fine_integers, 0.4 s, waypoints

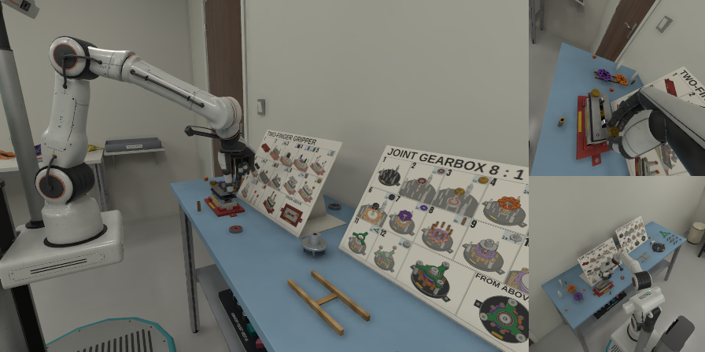R 551 -102 92, -1 -1 -100, 59 81 -1, 19, tips 21 48 177, 34 87 178, 9 88 178, -14 58 93, -30 56 84. Base. Camera 232 -1001 387, 43 86 -26, 89 -45 -1
55090,-10229,9177,-9664,-29859,148,1884,2118,4754,17723,3438,8692,17844,872,8842,17800,-1385,5756,9347,-2994,5580,8410,0,0,0

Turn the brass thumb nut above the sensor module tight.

55094,-10303,9111,-9652,-29855,193,34,2425,7719,16492,3038,6640,17206,785,7183,17117,-1385,5756,8947,-2900,5582,7968,5,1,-1
